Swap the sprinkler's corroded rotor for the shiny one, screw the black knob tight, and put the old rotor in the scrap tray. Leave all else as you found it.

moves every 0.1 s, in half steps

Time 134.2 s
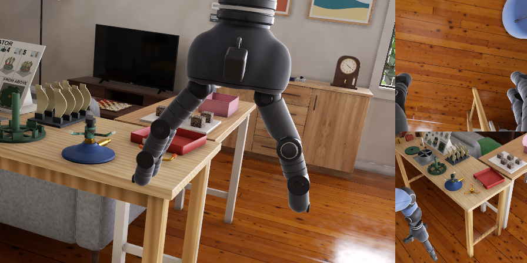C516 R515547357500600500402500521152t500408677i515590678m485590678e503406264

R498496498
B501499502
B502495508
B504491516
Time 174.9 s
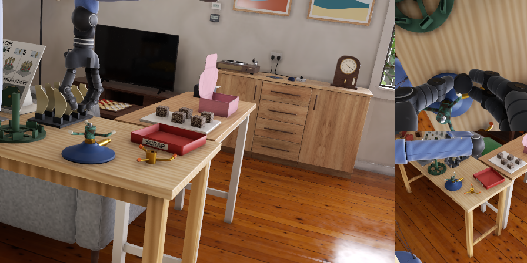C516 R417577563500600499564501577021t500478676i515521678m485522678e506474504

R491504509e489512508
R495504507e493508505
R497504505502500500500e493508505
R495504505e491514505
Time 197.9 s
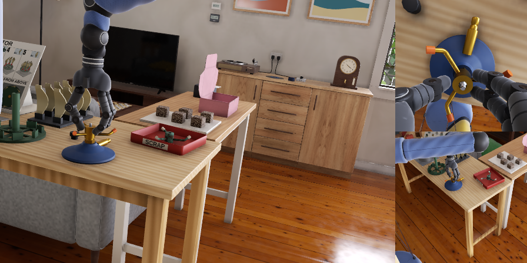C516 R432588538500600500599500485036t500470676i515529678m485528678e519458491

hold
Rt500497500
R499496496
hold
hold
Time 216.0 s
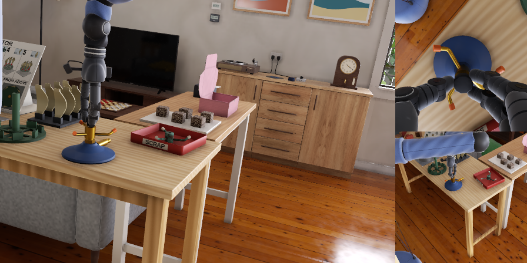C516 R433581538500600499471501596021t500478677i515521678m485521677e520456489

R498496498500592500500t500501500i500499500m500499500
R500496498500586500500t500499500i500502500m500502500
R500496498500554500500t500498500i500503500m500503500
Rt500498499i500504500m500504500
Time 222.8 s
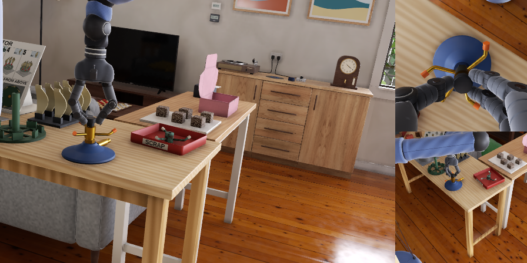C516 R434581538500600500401500486021t500478676i515521678m485521677e520455489

R499496496500592500500e500506500
R499498496500592500500
R499496496500592500500
R499496496500594500500
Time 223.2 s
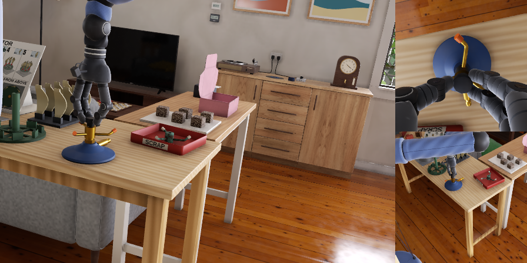C516 R433581538500600500421500561021t500478676i515521678m485521677e520456489

R497498496500594500500
R497496496500594500500
R497496496500592500500t500508497i500493498m500494498e502504500
R497498496500592500500t500503499i500497499m500498499
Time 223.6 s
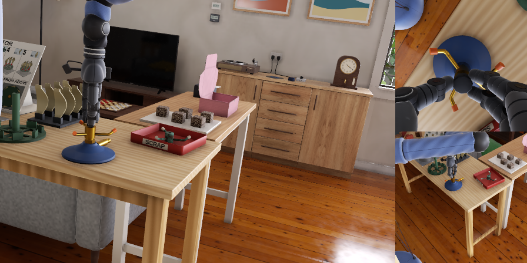C516 R433582538500600500481500598021t500478676i515521678m485521677e520456489

R497498496502592500500t500499500i500501500m500501500
R498496498502568500500t500498500i500502500m500502500
R500496498500530500500t500497500i500503500m500503500
Rt500496500i500504500m500504500
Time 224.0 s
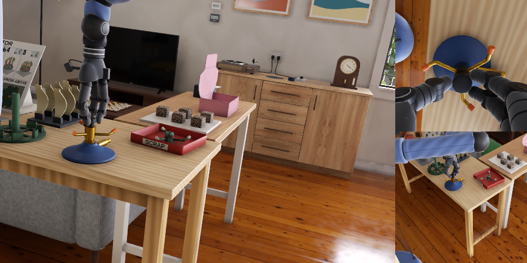C516 R433581538501600500521500598027t500474676i515524678m485524677e520456490

R499498496t500495500i500505500m500504500
Ri500504500m500504501
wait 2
Ri500501500
R501498496
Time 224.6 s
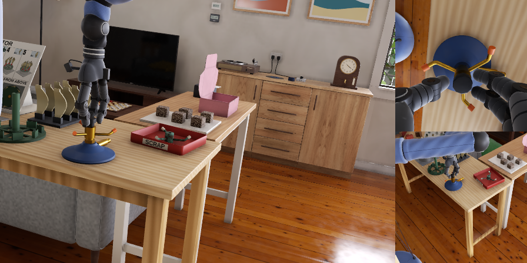C516 R433582538501600500520500598036t500470676i515528678m485528678e520456490

hold
hold
R500496498500494502500
R500496498500460502500
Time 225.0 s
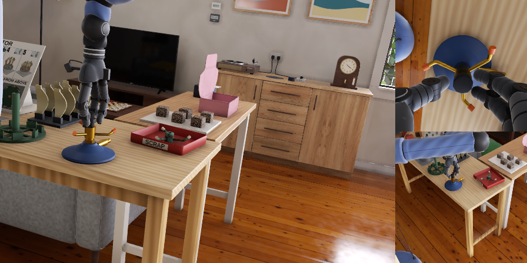C516 R433582538500600500518500598036t500470676i515529678m485528678e520456489

R502496498500426500500
R502496498500410500500e502506500
R500496500500406500500
R500494500502408500500
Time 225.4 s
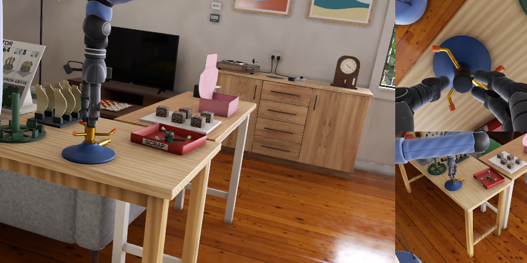C516 R433582538500600500464500593036t500470676i515529678m485528678e521456489

R502496498502408500500
R502496498500406500500
R500496500500410500500
R500496500500408500500
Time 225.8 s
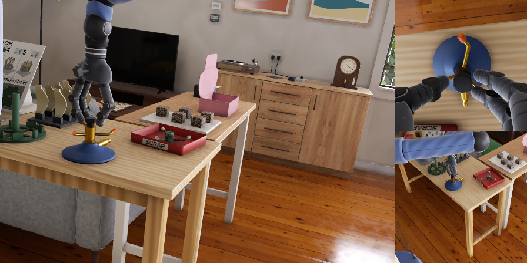C516 R434581538500600500408500539036t500470676i515529678m485528678e521455489

R500498498500406500500
R500496500502408500500e500504500
R500496500502410500500
R498496498500406500500
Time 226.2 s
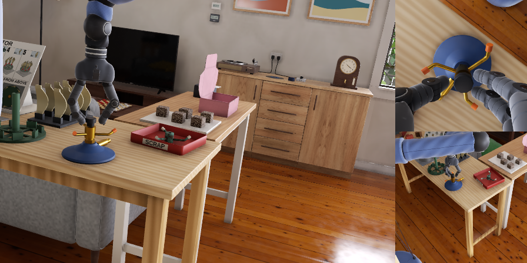C516 R434581539500600500405500469036t500470676i515529678m485528678e521456489

R498498498500408500500
R498496500502408500500
R500496498502408500500
R497496496500408500500e504504499
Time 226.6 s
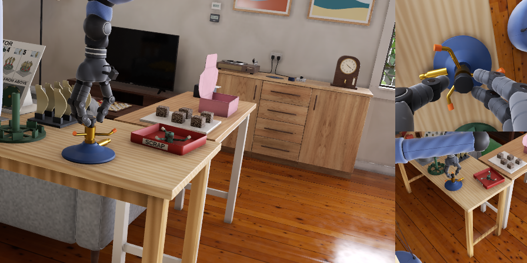C516 R433581539500600500449500414036t500470676i515529678m485528678e520455489

R498498498500408500500
R498498498502406500500
R497498496502408500500
R497496496500408500500
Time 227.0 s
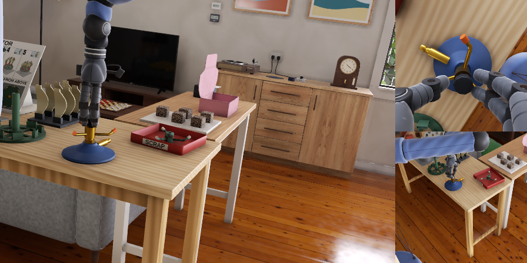C516 R433581539500600500518500402036t500470676i515529678m485528678e520455490

R497496496500408500500
R497496496500408500500
R499496496502408500500
R499498494502408500500e504502497
